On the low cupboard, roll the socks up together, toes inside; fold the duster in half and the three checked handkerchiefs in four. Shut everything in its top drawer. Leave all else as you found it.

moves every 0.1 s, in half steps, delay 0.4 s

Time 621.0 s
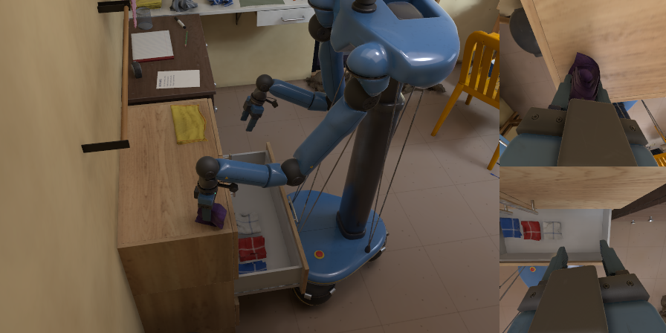C545 R498842657466594494465494594063e595806653 L466826513496600500517501599041e541793535

hold
L502496500500498502500
L504490503499496506500
L503486505499494508500
L503484507499494508500
L503482507499494508500
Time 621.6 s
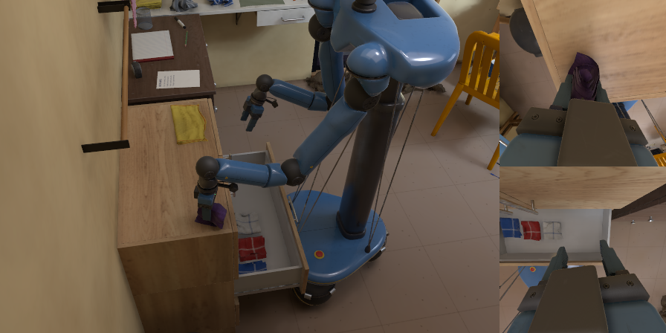C545 R498842657466594494465494594063e595806653 L466825513496600499516501599039e541793535

L503484505499492508500
L501484504500492510500
L501484504500494510500
L503488505499496506500
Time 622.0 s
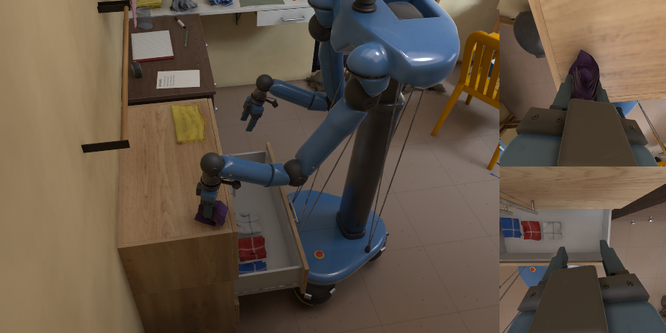C545 R498842657466594494465494594063e595806653 L467823514491600498513503599038e543795536

L502494502
hold
hold
hold
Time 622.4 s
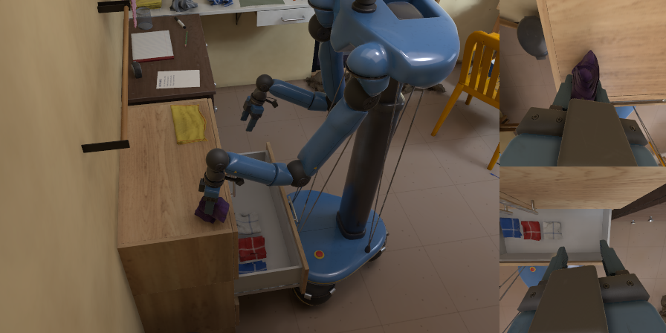C545 R498842657466594494465494594063e595806653 L467819515484599497507504600038e545796537

hold
hold
hold
hold
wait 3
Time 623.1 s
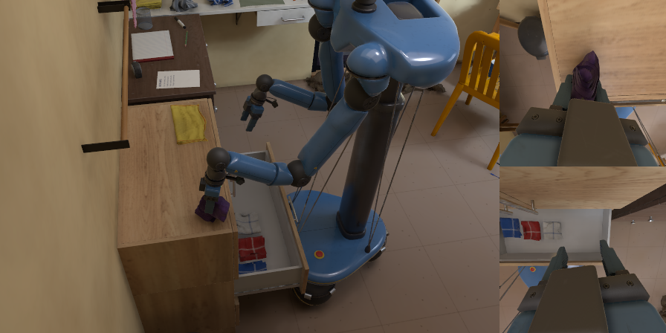C545 R498842657466594494465494594063e595806653 L467818515483599497506504600038e546796537

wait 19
L521498506503488507500
L545496512504476511500
L552496516504472513500
L550496515506472511500
L548498515506472509500
L547500513507474507500
L544500514507474507500
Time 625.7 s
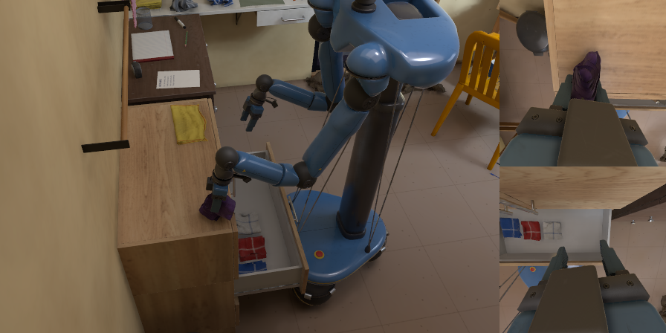C545 R498842657466594494465494594063e595806653 L473818517478598496494503600038e551799538

L544500514506472509500
L544500514506472509500
L544500514507472505500
L544502514509472504500
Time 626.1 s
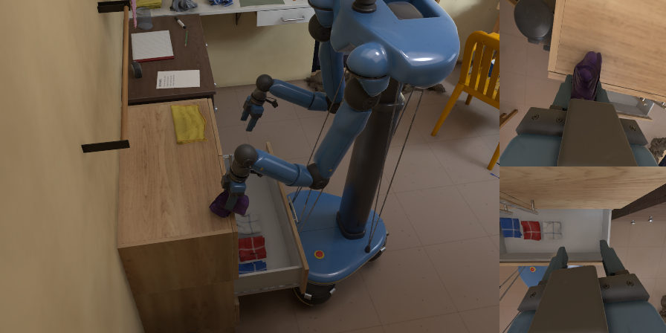C545 R498842657466594494465494594063e595806653 L484818520472596496474497596038e563805541

L544506514509470504500
L542508516510470502500
L542508516512470502500
L540510515512470502500
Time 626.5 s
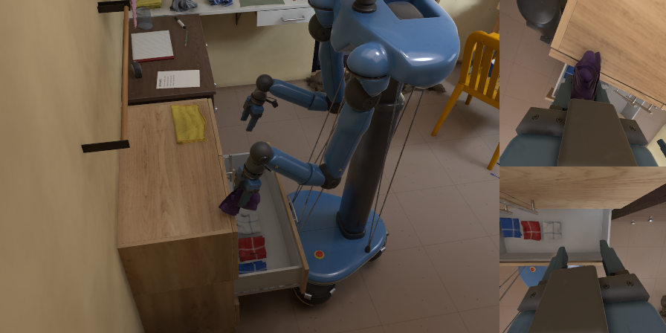C545 R498842657466594494465494594063e595806653 L494818523468594494454490588038e574808545

L540514515510470502500
L538516515510470502500
L534516514512470502500
L530516512512470502500
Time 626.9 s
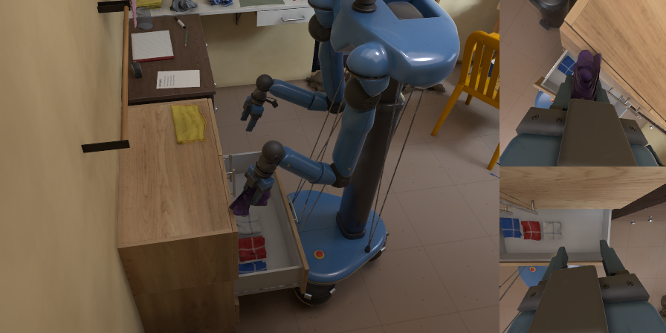C545 R498842657466594494465494594063e595806653 L503820527467594494435482574038e585809548

L528518511510470502500
L526526511509470498500
L524532511510470492500
L523540510510472490500
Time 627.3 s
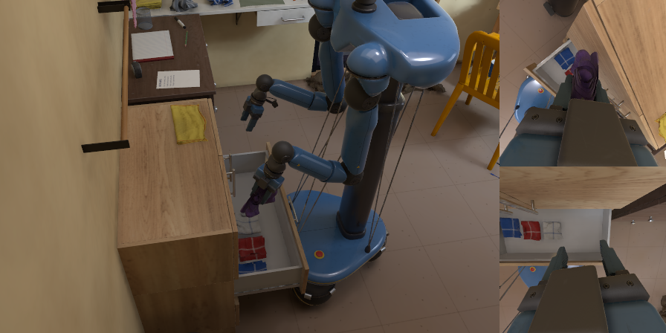C545 R498842657466594494465494594063e595806653 L511823530467594494420475555038e596809551

L523548510510472490500
L523552510510470492500
L521552510510470492500
L521554508510472490500
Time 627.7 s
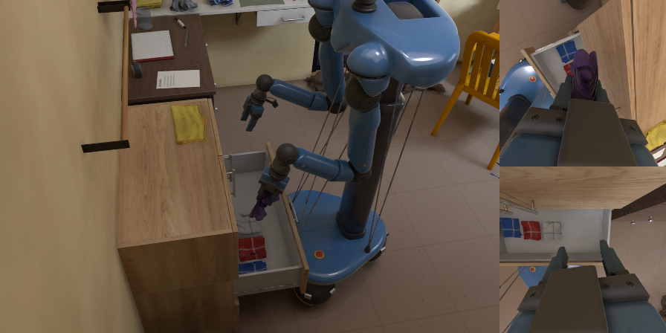C545 R498842657466594494465494594063e595806653 L517829532471596493409475533038e603808553

L517554507510472492500
L517552507508476491500
L519550508506480491500
L517548505504484491500
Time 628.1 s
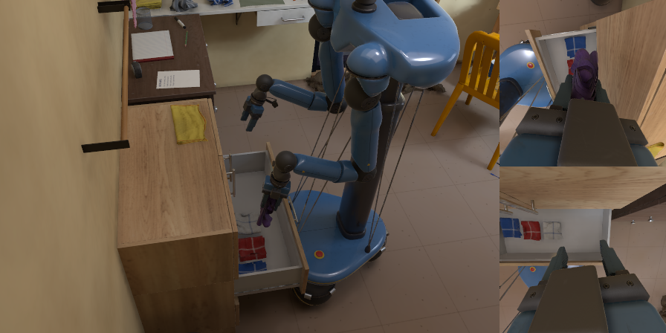C545 R498842657466594494465494594063e595806653 L521840534479598495403479512038e608808553

L515548505504486491500
L515548505504488491500
L514546503504488491500
L508528501
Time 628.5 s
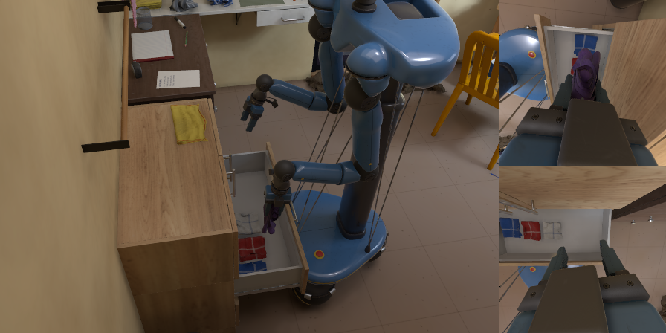C545 R498842657466594494465494594063e595806653 L526853536487599497401487491038e610807554

hold
hold
hold
hold
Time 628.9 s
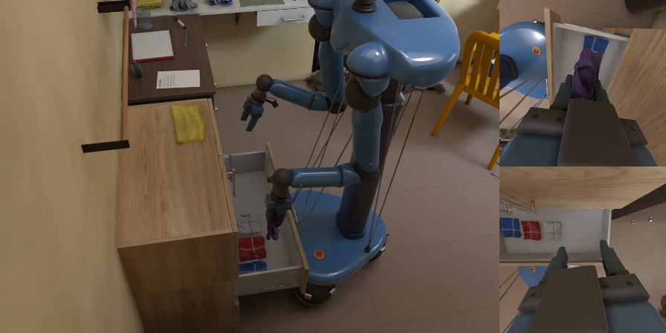C545 R498842657466594494465494594063e595806653 L529862537494600499402494483038e610807554

hold
hold
hold
R500502500 L500500500
